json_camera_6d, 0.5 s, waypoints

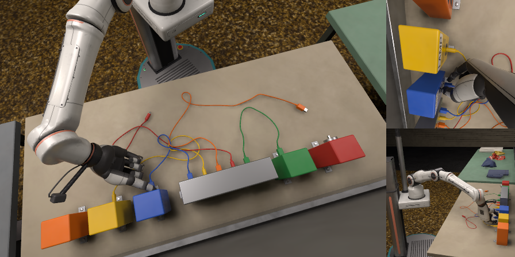R -138 178 612, 90 36 25, -35 25 90, 3, tips 36 62 175, 31 113 182, 9 62 105, -14 57 94, -30 56 85. Base. Camera 1510, -4 -33 -94
{"arm": {"position": [-0.138, 0.178, 0.612], "rotation": [-0.264, 0.897, -0.356, -0.351, 0.254, 0.901], "gripper": 0.003, "thumb": [0.036, 0.062, 0.175], "index": [0.031, 0.113, 0.182], "middle": [0.009, 0.062, 0.105], "ring": [-0.014, 0.057, 0.094], "little": [-0.030, 0.056, 0.085]}, "base": [0.000, 0.000, 0.000]}

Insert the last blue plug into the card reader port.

{"arm": {"position": [-0.135, 0.179, 0.607], "rotation": [-0.262, 0.895, -0.362, -0.346, 0.263, 0.901], "gripper": 0.025, "thumb": [0.048, 0.049, 0.176], "index": [0.036, 0.116, 0.183], "middle": [0.009, 0.062, 0.105], "ring": [-0.014, 0.057, 0.094], "little": [-0.030, 0.056, 0.084]}, "base": [0.000, 0.000, 0.000]}
